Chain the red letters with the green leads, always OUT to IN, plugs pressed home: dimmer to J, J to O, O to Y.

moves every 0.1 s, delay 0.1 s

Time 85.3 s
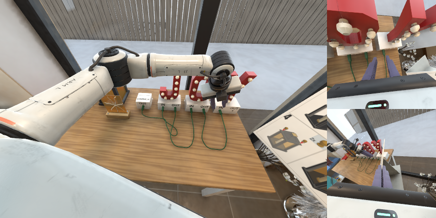C548 R640552282445550567582550530003e627538186 L560596344539589526592463488033e457536325 E521548

R449500516500482501500 L447458507509502507500
R448500514500482501500 L446460509510502507500
R447500513500481500500 L446462512510501507500
R447500513500481500500 L448465513510500506500
R447501513500482501500 L453470513509499506500
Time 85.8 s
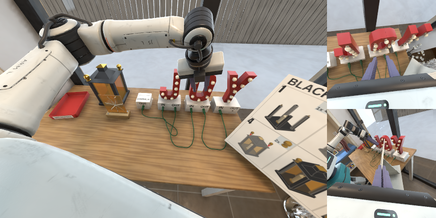C548 R609552291424550541564550559003e629540198 L529572349530585543595477479033e435523325 E521548

R447501512500482501500e502501528 L457474513509499505500
R447502510500482501500e501498530 L457475514509498505500
R447501510500483500500e498501533 L453474516509497505500
R447501510500484500500e497503535 L448472519510495505500
R447501510500485500500e495502536 L443471521511494505500
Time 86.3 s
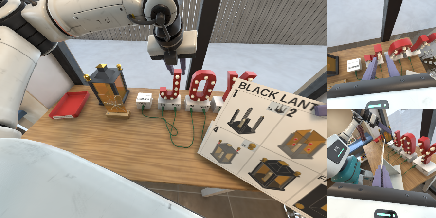C548 R580553297414550514541549577003e629540215 L504557358520578559598489481033e416518320 E521548

R446501509500485501500 L440471522511493504500
R446501508499486501500 L440471522511492504500
R446501508499487500500 L440471522511491504500
R446501508500488500500 L439472521511490503500
R445500508500489500500 L438472520510489502500
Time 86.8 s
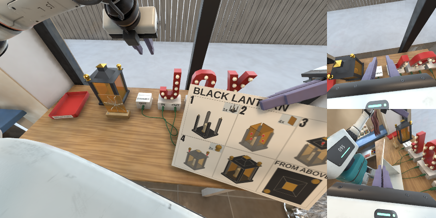C548 R550554301413549491519549585003e623541237 L471541370506565576600498494033e396519310 E521548

R445500508500491500500e481496537 L439473518510489502500
R446499508500492500500 L442475515510489502500
R446499507500492501500 L448478512509490501500
R446499507499494501500 L460482510507492501500e484503485
R445499507499495500500 L472488507505495501500e490501489
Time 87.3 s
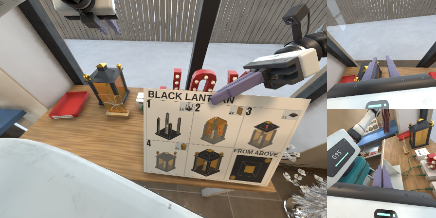C548 R523554305416549478506549587003e610540256 L444529377491553584599500511033e383523300 E521548

R445499507500496500500 L485493503503497501500e495502495
R445499506500497500500
R445498506499498500500
R445496506
R444494506500500500500
